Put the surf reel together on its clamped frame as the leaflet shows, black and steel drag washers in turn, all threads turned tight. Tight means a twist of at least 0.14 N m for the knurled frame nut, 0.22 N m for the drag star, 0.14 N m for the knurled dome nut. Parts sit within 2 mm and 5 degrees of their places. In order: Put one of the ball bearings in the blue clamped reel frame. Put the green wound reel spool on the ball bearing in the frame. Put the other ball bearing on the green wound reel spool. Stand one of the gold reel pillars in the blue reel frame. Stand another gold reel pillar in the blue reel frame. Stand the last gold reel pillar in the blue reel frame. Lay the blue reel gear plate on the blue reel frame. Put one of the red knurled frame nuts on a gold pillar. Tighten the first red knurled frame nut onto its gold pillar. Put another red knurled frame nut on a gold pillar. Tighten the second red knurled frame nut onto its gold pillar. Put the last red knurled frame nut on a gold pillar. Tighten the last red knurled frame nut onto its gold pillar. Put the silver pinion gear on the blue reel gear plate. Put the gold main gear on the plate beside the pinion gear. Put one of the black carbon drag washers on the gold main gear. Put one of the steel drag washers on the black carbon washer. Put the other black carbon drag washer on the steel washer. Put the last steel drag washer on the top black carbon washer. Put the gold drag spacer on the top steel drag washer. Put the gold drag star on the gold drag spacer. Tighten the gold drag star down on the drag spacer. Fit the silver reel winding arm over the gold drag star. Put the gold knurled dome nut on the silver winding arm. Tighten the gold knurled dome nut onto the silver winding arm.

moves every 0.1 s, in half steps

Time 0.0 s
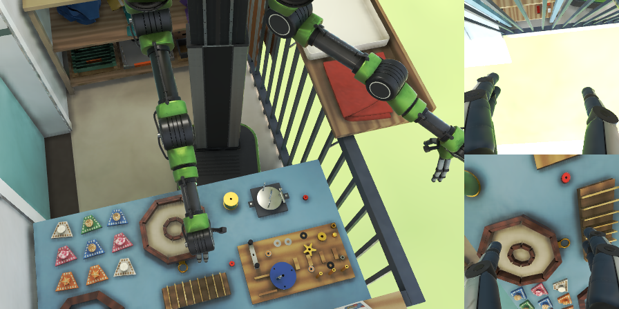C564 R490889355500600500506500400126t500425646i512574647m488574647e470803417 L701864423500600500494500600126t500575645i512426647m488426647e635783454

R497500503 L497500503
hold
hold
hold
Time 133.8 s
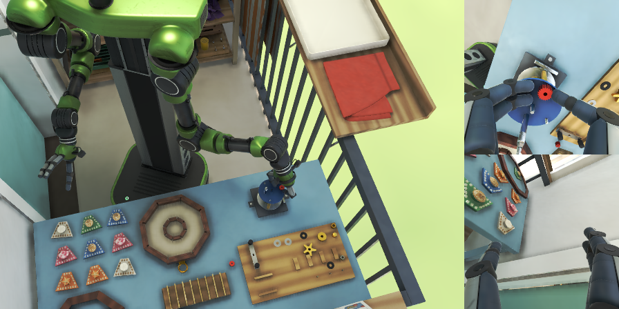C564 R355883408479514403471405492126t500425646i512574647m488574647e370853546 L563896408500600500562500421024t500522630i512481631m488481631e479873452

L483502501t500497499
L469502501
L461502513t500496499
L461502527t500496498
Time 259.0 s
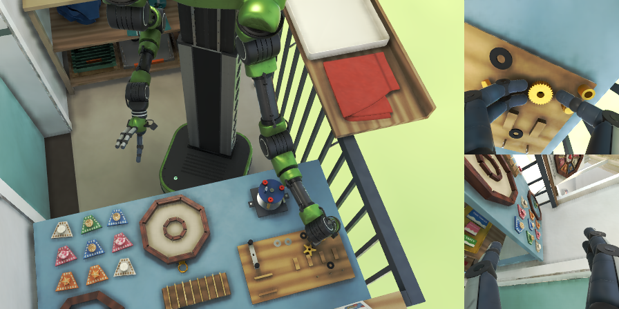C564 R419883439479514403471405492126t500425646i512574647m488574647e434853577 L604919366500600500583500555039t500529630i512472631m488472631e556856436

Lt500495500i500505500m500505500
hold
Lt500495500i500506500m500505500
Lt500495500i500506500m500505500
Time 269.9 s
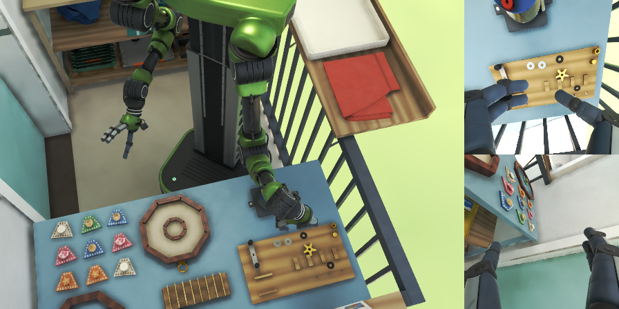C564 R405883444457515411470405499126t500425646i512574647m488574647e451853576 L568874361502600499600498496037t500527629i512474631m488474631e536868433

B505504480
hold
hold
hold
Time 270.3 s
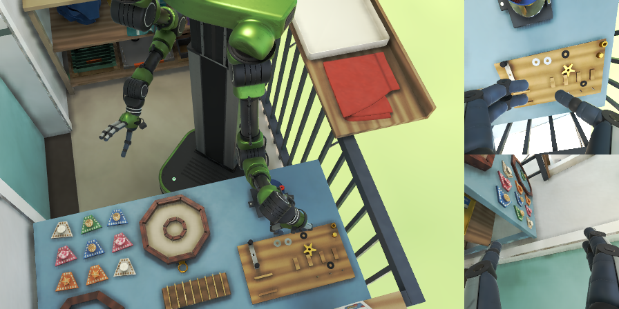C564 R404883446455514412470405500126t500425646i512574647m488574647e454852575 L565873359502600499600498494037t500527629i512474631m488474631e533868430

hold
hold
L513494495499496499500t500495500i500506499m500505500
L528490490497490497500
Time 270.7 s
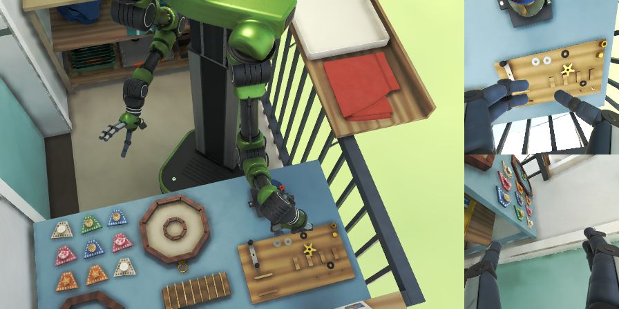C564 R403883446455514412470405500126t500425646i512574647m488574647e454853575 L566873358502600499600498495033t500525629i512476631m488476631e533868429

L554512477500476497500m500505500
L581544463501464499500t500495500i500504500m500505500
L599574455503454500500t500495498i500504499m500504499
L607590452501450499500t500498500i500502500m500502500
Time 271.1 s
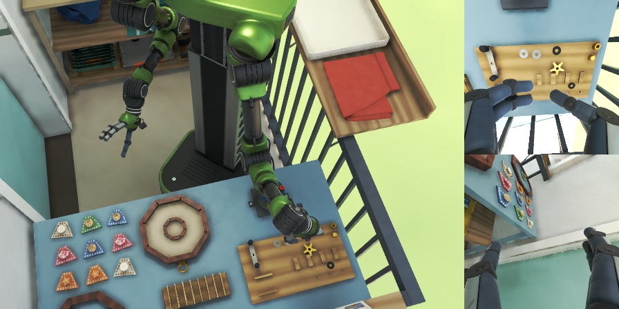C564 R403883446455514412470405500126t500425646i512574647m488574647e454853575 L578880353503600500599497514021t500519628i512481630m488481630e537865424

L609596453501448499500t500495497i500504498m500505498
L607598455500448497500t500500501i500500501m500500501
L606598453500448497500
L604600455500448497500t500502502i500499501m500498501
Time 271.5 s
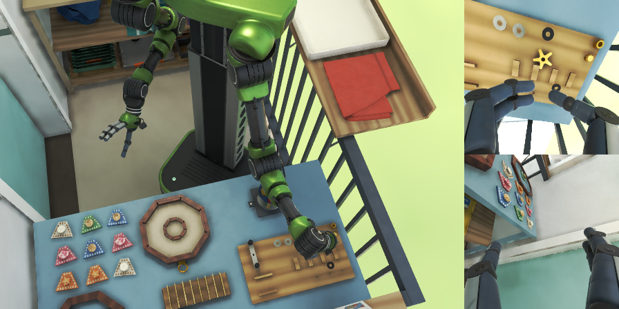C564 R404883446455514412470405500126t500425646i512574647m488574647e454852575 L595895345503600502591496541020t500519629i512482631m488482631e545860416

L600602456500450497500
L590598461500454497500
L565586473500466497500
L538568486500478497500
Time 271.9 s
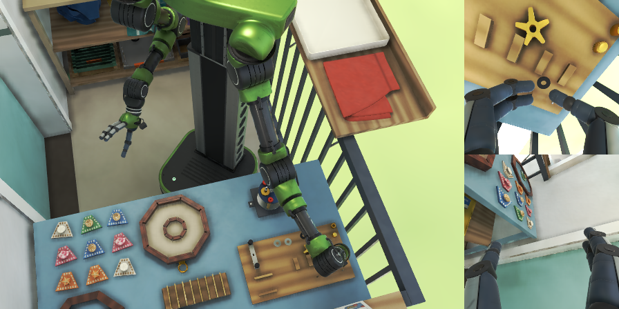C564 R404883446455514412470405500126t500425646i512574647m488574647e454852575 L608910339503600504579495561021t500519629i512482631m488481631e555849405

L515548495
L506528497
L503514500
hold
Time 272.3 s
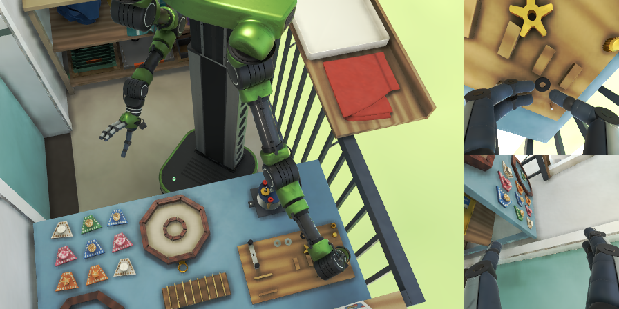C564 R404883446455514412470405500126t500425646i512574647m488574647e454852575 L610914338504600504577495563021t500519629i512482631m488481631e557845402

hold
L499502501
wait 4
L499500501
hold
hold
hold
L499504501500506500500
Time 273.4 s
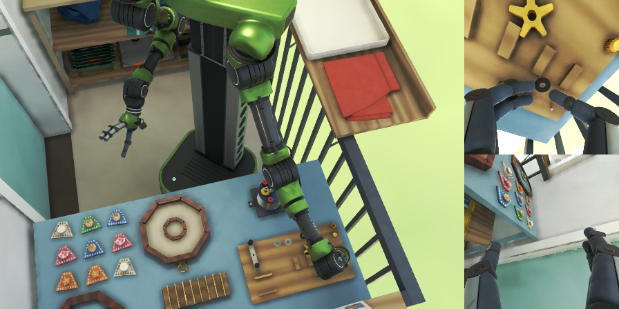C564 R404883446455514412470405500126t500425646i512574647m488574647e454853575 L610914338504600504577495563021t500519629i512482631m488481631e557846402

L500510503500514500500
L500514503500520500500
L502516504500522500500
L502514504500520500500
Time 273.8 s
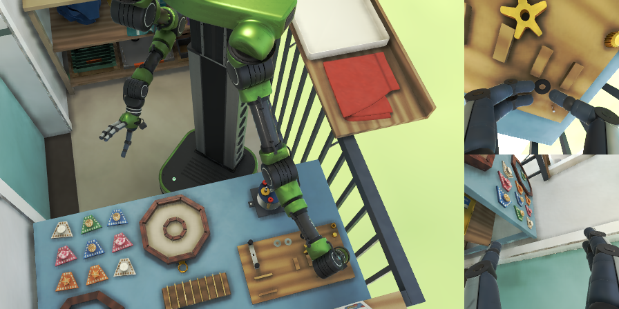C564 R404883446455514412470405500126t500425646i512574647m488574647e454853575 L610916339504600503583495556021t500519629i512482631m488481631e556847403

L500516503
L500516503
L500518500497504500500
L501516501
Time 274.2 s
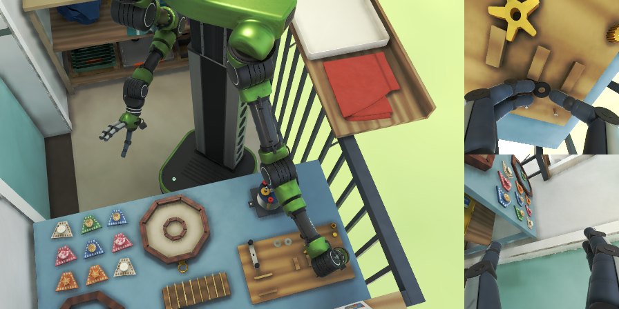C564 R404883446455514412470405500126t500425646i512574647m488574647e454853575 L610918339504600503586495551021t500519629i512482631m488481631e555849404

L500514503
L501510501500500500500
L499500501
hold
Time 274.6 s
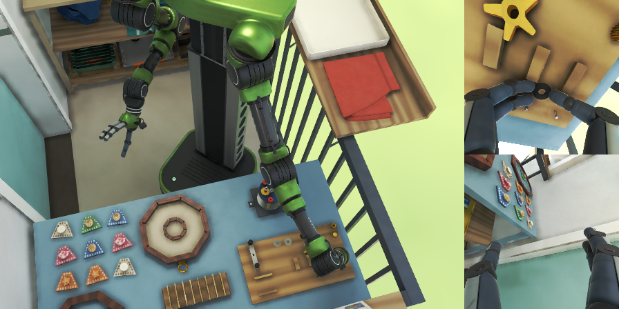C564 R403883446455514412470405500126t500425646i512574647m488574647e454852575 L610919339504600502586495551021t500519629i512482630m488481630e555849405

hold
hold
hold
hold
Lt500496500i500504500m500504500
